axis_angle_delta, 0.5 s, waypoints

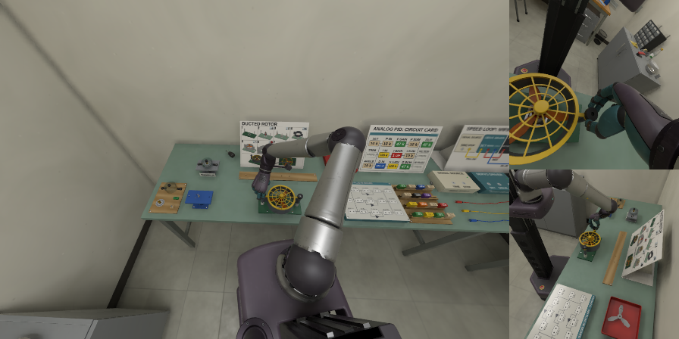R 446 20 118, 0 0 -100, -84 54 -1, 21, tips 15 28 124, 23 64 125, 6 64 125, -10 41 61, -21 40 56. Base. Head -10 52. Camera 18 140 898, 61 -11 -79, -17 -99 0

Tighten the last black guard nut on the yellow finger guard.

position: 0.0 0.0 0.0; rotation: 0.01 0.00 -1.00 76.9; gripper: 0.7; thumb: 0.2 1.6 -0.4; index: -0.1 -0.8 -0.2; middle: 0.0 -0.6 -0.2; ring: 0.0 0.1 -0.4; little: 0.0 0.1 -0.3
base: 0.0 0.0 0.0
head: 0.1 -0.1
